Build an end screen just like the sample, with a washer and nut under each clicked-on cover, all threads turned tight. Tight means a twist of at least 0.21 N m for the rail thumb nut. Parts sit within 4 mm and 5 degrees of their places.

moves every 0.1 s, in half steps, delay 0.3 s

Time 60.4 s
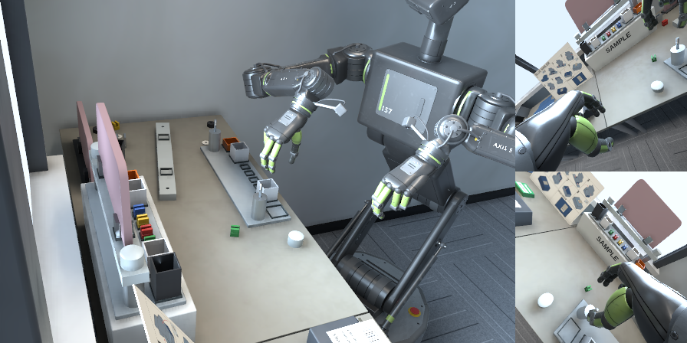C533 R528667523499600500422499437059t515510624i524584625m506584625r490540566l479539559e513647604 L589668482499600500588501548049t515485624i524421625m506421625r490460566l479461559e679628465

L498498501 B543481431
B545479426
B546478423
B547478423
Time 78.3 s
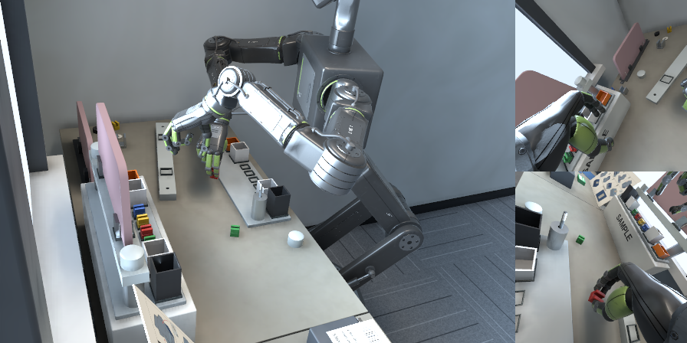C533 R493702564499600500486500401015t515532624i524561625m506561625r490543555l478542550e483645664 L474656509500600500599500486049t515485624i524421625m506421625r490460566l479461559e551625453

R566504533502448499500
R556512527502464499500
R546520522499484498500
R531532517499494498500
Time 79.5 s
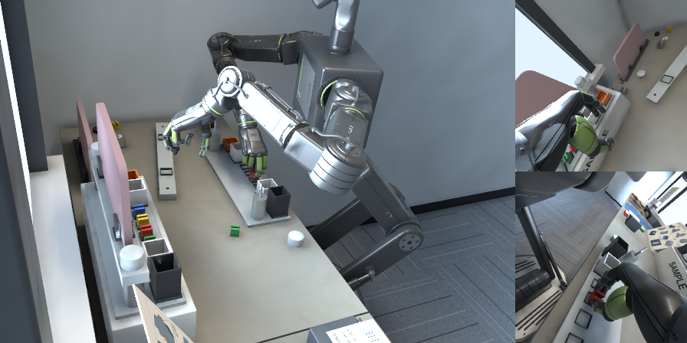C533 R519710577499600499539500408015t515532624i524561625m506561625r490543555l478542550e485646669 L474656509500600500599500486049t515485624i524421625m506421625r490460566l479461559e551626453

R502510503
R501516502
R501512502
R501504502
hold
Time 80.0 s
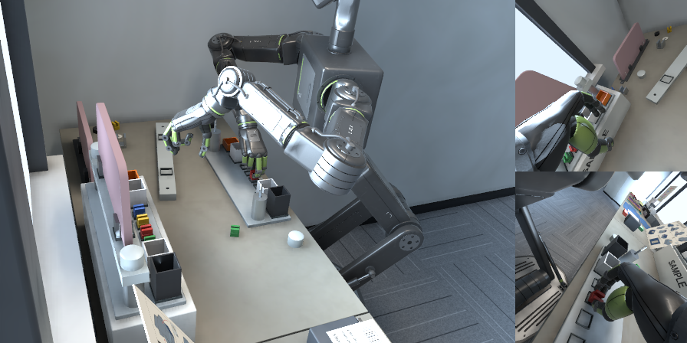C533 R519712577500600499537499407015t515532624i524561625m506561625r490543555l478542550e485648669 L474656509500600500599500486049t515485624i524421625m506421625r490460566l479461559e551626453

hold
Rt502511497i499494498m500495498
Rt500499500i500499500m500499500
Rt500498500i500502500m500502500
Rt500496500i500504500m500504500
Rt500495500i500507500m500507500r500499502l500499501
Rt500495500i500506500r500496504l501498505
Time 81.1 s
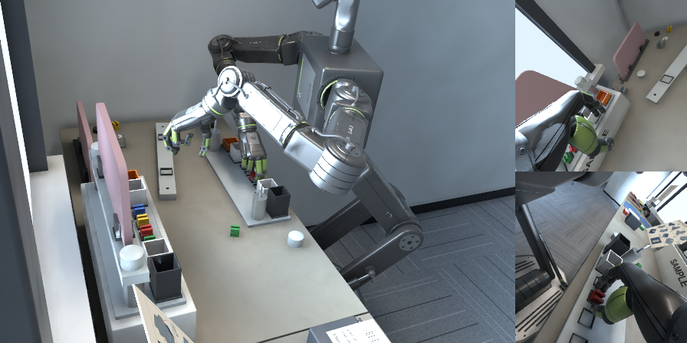C533 R519713577500600499537499407029t515525624i524569626m506569625r490541559l478540554e486648669 L474656509500600500599500486049t515485624i524421625m506421625r490460566l479461559e551626453

R496428498500506500500t500497500i500503500m500503500r500499504 L439522534484492500500t500495500i500505500m500504500e415488529
R487406489500516500500r500500502e488438495 L414532547479488501500t500496500i500505500m500504500
R485406483500522500500i500502500l500500501 L398536556475486501500t500496500m500504500
R487426482501522502500 L395538558473486502500i500502500m500501500
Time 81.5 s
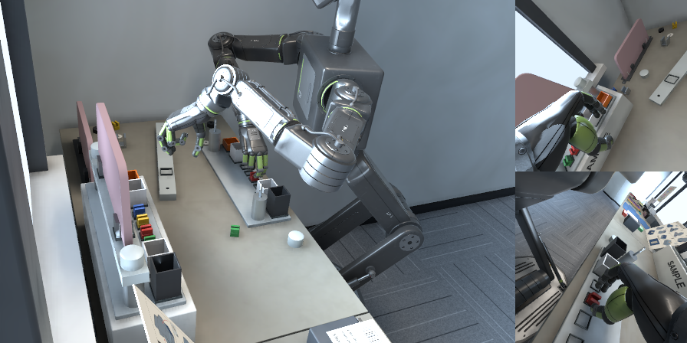C533 R519705576500600499536499407030t515525624i524569626m506569625r490540565l479539559e485643669 L467659512500600493599499489041t515481624i524426625m506425625r490460566l479461559e541624456

R490454487501516502500 L395540555472484503500t501488498i499506499m500505499r500499498l500500498
R497478495500508500500 L393542552472484503500t501495499i500503500m500502500r500499500l501500500
L397550542476488503500t500502500i500499500m500501500r500500501l500500501
L405560528483492503500m500499501l500500501e438520588
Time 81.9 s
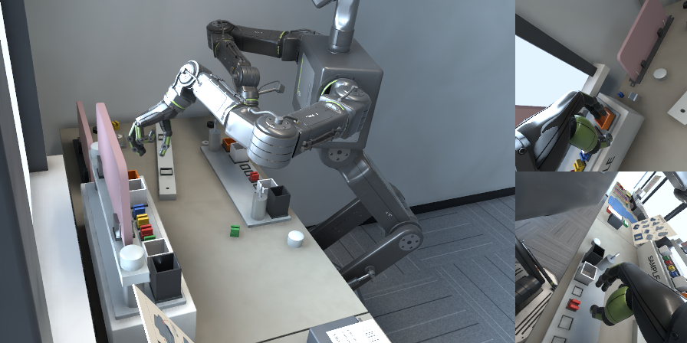C533 R515689573499600500522500402034t514522624i524571626m506571625r490540566l479539560e482634667 L444668523502597475600498501031t515475624i523430625m506428625r490460565l479461559e514624473

L417570510490496503500
L428578492
L441584484
L455582483501500502500
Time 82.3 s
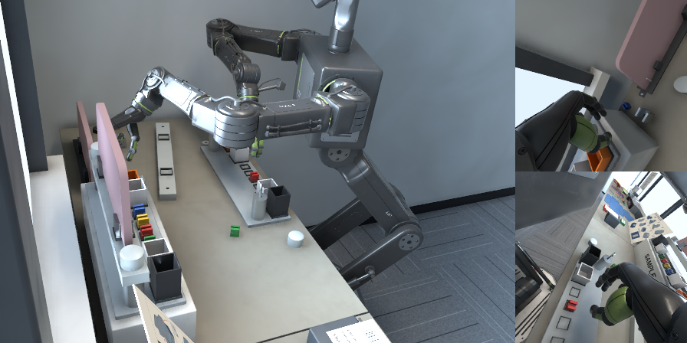C533 R515688573500600499521500402034t514522624i524571626m506571625r490540566l479539560e482633667 L423680529504593462600499508032t515477624i523430625m506429625r490460566l479461560e499628493

L465576484
L473570486
L477560488
L479548489e492526530
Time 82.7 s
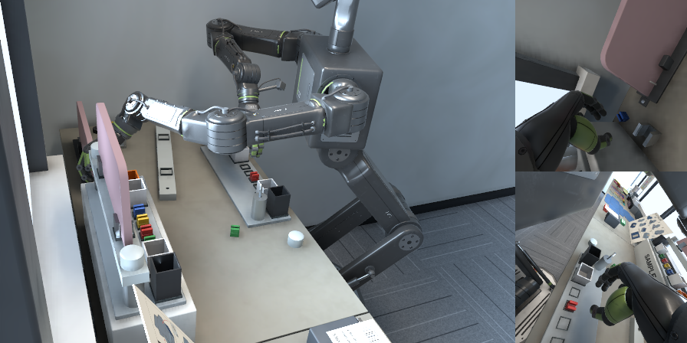C533 R515688573500600499521500402034t514522624i524571626m506571625r490540566l479539560e482633667 L412698526504593462600499508033t515477624i523429625m506429625r490460566l479461560e496638500

L485532490e494516525
L493516497
hold
hold
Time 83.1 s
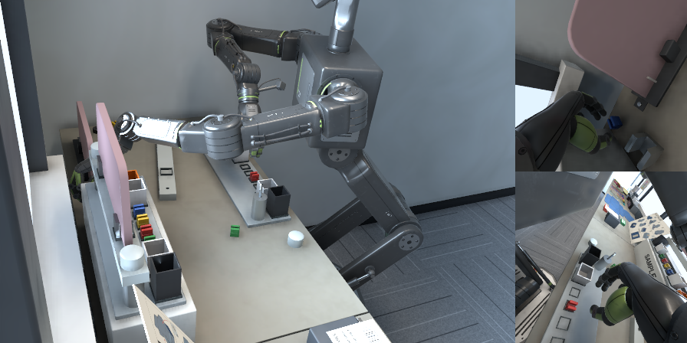C533 R515688573500600499521499402034t514522624i524571626m506571625r490540566l479539560e482633667 L407709524503593463600499508033t515477624i523429625m506429625r490460566l479461560e495644506

L502496499
hold
hold
hold
hold
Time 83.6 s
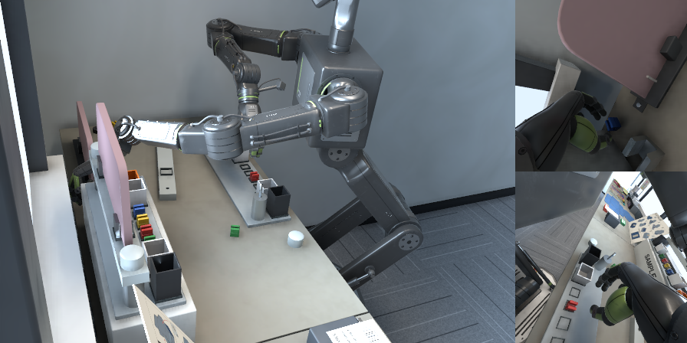C533 R515688573500600499521499402034t514522624i524571626m506571625r490540566l479539560e482633667 L407710524503593463600500508033t515477624i523429625m506429625r490460566l479461560e495645506

R502500499 L502498499
R501500497
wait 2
R503498501
hold
L499506498500504500500
L496516498500506500500
L496520498500504500500
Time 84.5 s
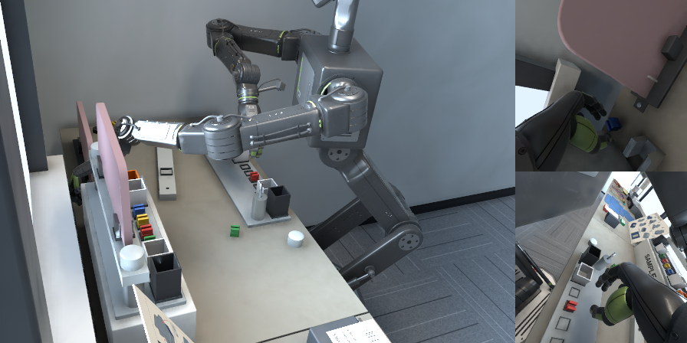C533 R515689572500600499521499402034t514522624i524571626m506571625r490540566l479539560e482633667 L407710523503593463600500508033t515477624i523429625m506429625r490460566l479461560e495645506

L500518500t500495500i500504500m500505500
L502512499
L503506501i500504500m500505500
L502500499t500496500i500505500m500505500
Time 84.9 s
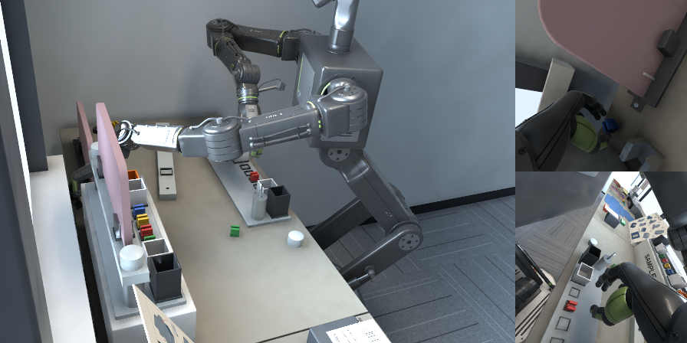C533 R515689572500600499521499402034t514522624i524571626m506571625r490540566l479539560e482633667 L406714523502593463600500505031t515476624i523430625m506430625r490460566l479461560e495647508

L502500499m500505500
Lt500501500i500505500m500501500
L503500501t500496499i500501499m500502499
Lt501487497i499504499m500505498r500500498l500500498
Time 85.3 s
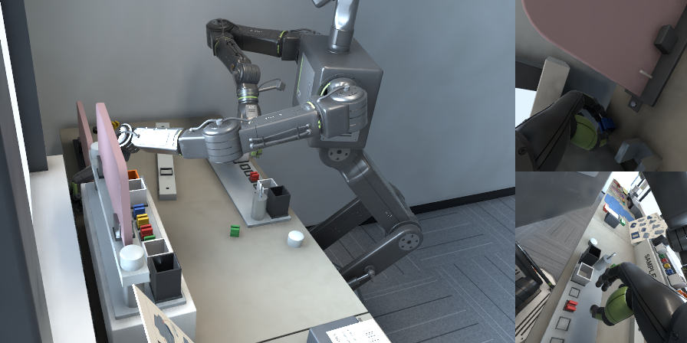C533 R515689572500600499521499402034t514522624i524571626m506571625r490540566l479539560e482633667 L406716523502593463600500505021t515472624i524435625m506436626r490460566l479461560e495648508

Lt502479493i499507497m500509496r500500497l501500497
Lt503479493i499509497m500510496
Li499510497m499511496r500500497l501499497
Lr500500497
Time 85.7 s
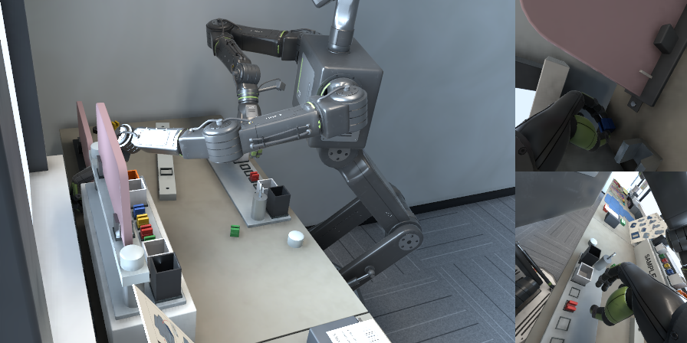C533 R515689572500600499521499402034t514522624i524571626m506571625r490540566l479539560e482633667 L406716523502593463600500505019t515470624i523436625m506437625r490460564l479461558e495648508

Ll500500498
L503496501r500500497l500500498
L505478501
L511456503r500499497l500499498
L523436507
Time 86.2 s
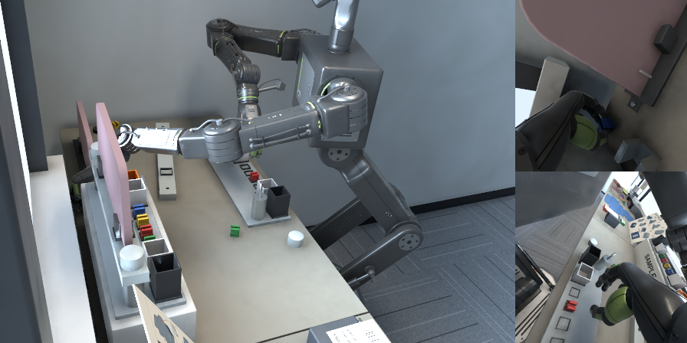C533 R515689572500600499521499402034t514522624i524571626m506571625r490540566l479539560e482633667 L406716523502593463600500505018t515470624i524436625m506437625r490460561l479460555e495648508

L535426512e505458462
L540416516t501480494r500499498l500499498e506450464
L545410517e509448464
L559410521
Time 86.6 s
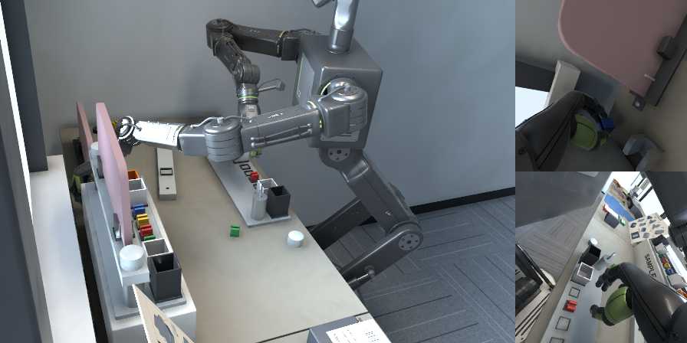C533 R515689572500600499521499402034t514522624i524571626m506571625r490540566l479539560e482633667 L409706524502593463600500505018t516470624i524436625m506437625r490459558l479460553e496641501

L573410524r499498499
L586420528
L597432526e518464468
L607452523e522470466
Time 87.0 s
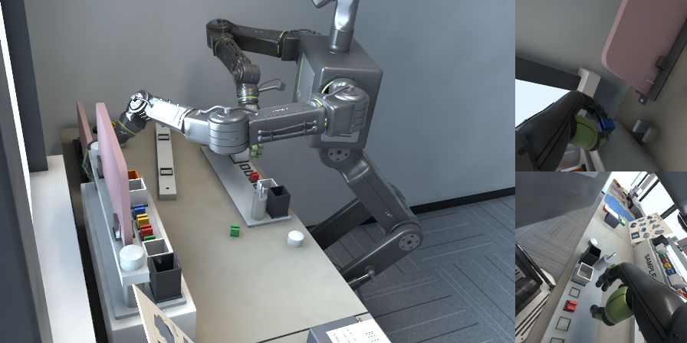C533 R515689572500600499521499402034t514522624i524571626m506571625r490540566l479539560e482634667 L420687528501593462600501505018t515470624i524437625m506437625r490459556l478459551e499631492

L614466516e523480468
L616482492499490498500e529488459
L613488463501482497500e536492455
L600492438501476497500e548494444
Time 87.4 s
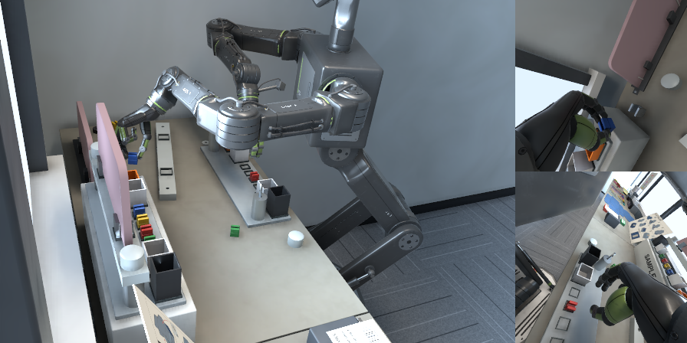C533 R515689572500600499521499402034t514522624i524571626m506571625r490540566l479539560e482634667 L441675534501593462600501505018t515470624i524437625m506437625r490457556l478459551e504625484

L589496426501472497500
L572498434499474498500
L553496452499480498500e536494467
L529498474e522486482
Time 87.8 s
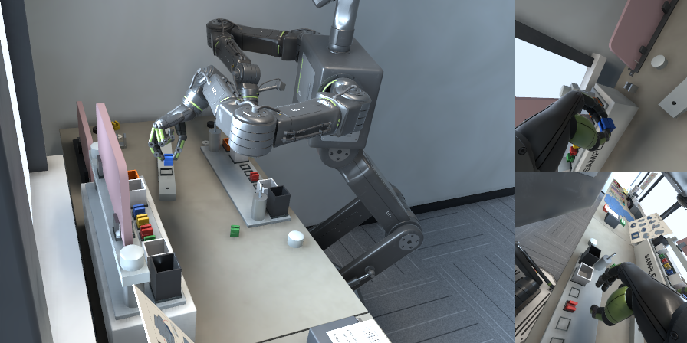C533 R515689572500600499521499402034t514522624i524571626m506571625r490540566l479539560e482634667 L463673524506593463598501518018t515470624i524437625m506437625r490457556l478459551e514624473

L511498491e511482491
L504498500
hold
hold
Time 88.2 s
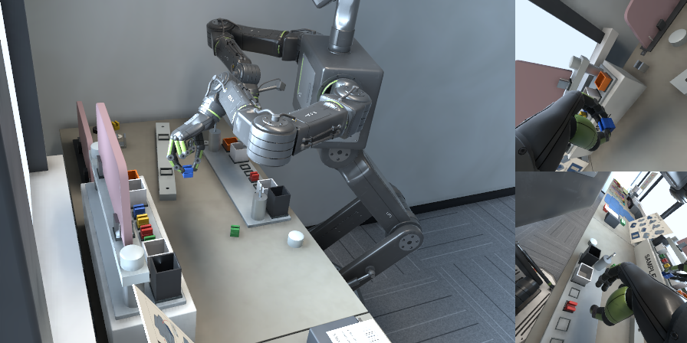C533 R515689572500600499521500402034t514522624i524571626m506571625r490540566l479539560e482633667 L473672515510593464596501529018t515470624i524437625m506437625r490457556l478459551e520623468

hold
L501484502
L501470502
L501462502e504472502
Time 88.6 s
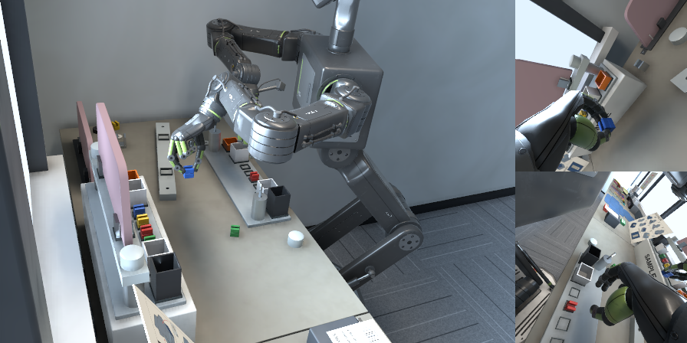C533 R515689572500600499521500402034t514522624i524571626m506571625r490540566l479539560e482634667 L473672515511593464596500529018t515470624i524437625m506437625r490457556l478459551e520621468

L503464501e507462503
L503476501e503474505
hold
hold
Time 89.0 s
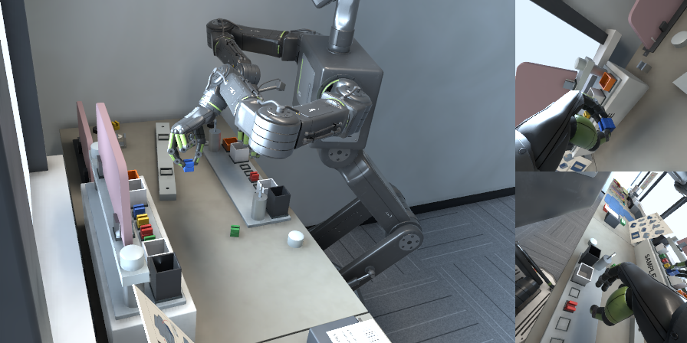C533 R515689572500600499521500402034t514522624i524571626m506571625r490540566l479539560e482634667 L473666515511593464596500529018t515470624i524437625m506437625r490457556l478459551e521616469

hold
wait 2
R495498499499502503500
R478496490498508504500
R453492479497516507500e499506494
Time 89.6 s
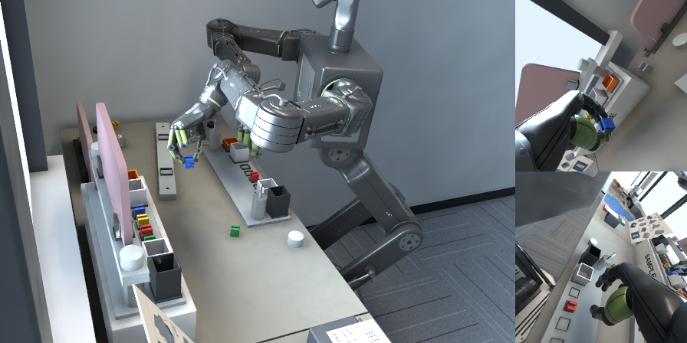C533 R515689572500600499521500402034t514522624i524571626m506571625r490540566l479539560e482633667 L473665515511593464596500529018t515470624i524437625m506437625r490457556l478459551e521615469

R427488471496524509500e498514497
R402482468494534510500e499518491
R377474466493544511500e498518489
R354468470489552513500e499524491
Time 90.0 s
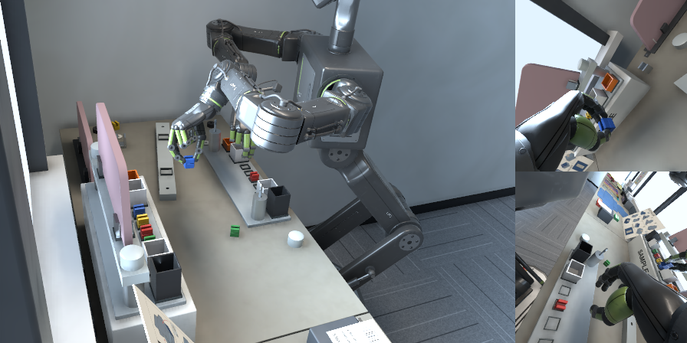C533 R505687568495600498510498401034t514522624i524571626m506571625r490540566l479539560e482635666 L473665515511593464596500529018t515470624i524437625m506437625r490457556l478459551e521615469

R335462481488560514500e499524491
R321460500488570512500e499526487
R311458522486578508500e501532490
R307462547484582505500e503536489 Lt500480493
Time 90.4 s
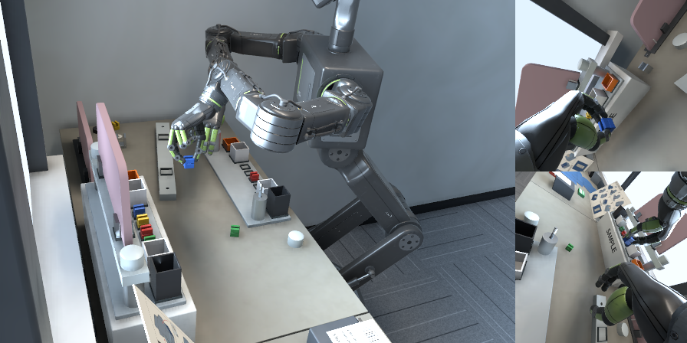C533 R474681562485599495473491404034t514522624i524571626m506571625r490540566l479539560e482639664 L473665515511593464596500529018t515470624i524437625m506437625r490457556l478459551e521615469

R314472575483586503500e503538486
R326482603484590500500e505536488
R344498625485592495500e505534488
R368516641486592492500e506536487
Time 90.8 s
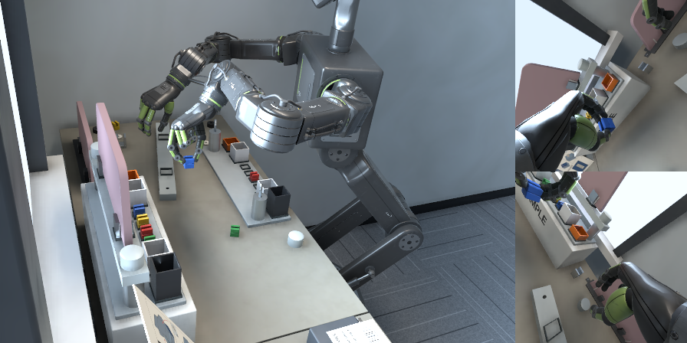C533 R433674570480598495424481438034t514522624i524571626m506571625r490540566l479539560e482646661 L473665515511593464596500529018t514470624i524437625m506437626r490457556l478459551e521615469

R396534650489588490500e506534487
R423546653491582489500e507532489
R450556646495576487500e507530489
R472560633497570488500e507526489
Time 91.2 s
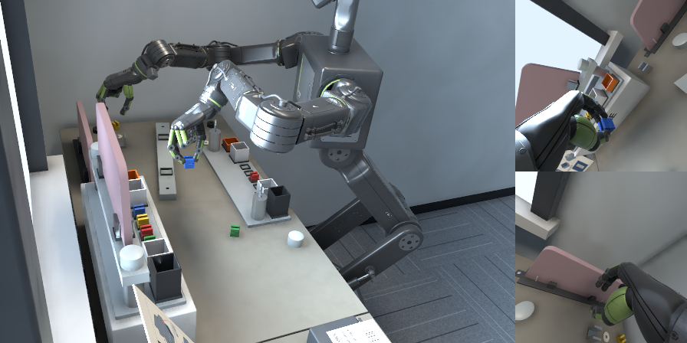C533 R404677599484599497401484500034t514522624i524571626m506571625r490540566l479539560e483653658 L473665515511593464596500529018t514470624i524437625m506437626r490457556l478459551e521615469

R491560617497562488500e507524491
R503554598500550488500e505518492
R508546577501538490500e503514493
R509530550503528493500e502508492 Lt503480493m500511495
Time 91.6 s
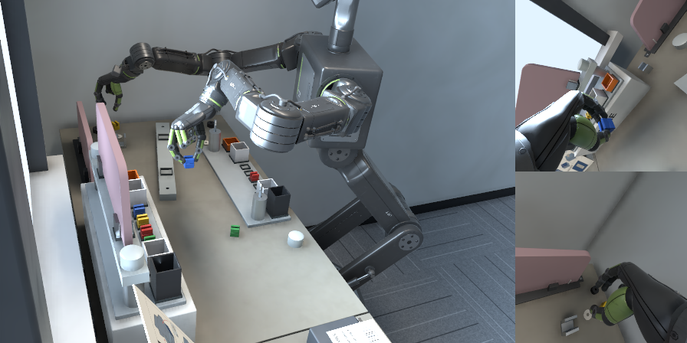C533 R396688625493600499411494545034t514522624i524571626m506571625r490540566l479539560e485658657 L473665515511593464596500529018t514470624i524437625m506437626r490457556l478459551e521615469

R508518530502516496500e500506493
R504506511
hold
R503496501500500500500
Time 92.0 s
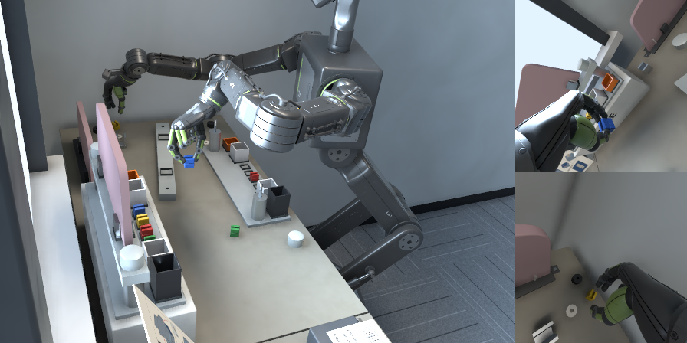C533 R398698640500600500426500567034t514522624i524571626m506571625r490540566l479539560e486661656 L473665515511593464596500529018t515470624i524437625m506437625r490457556l478459551e521615469

hold
R501498502t501501500m500499500
R497508507507504508500
R492518514516506516500
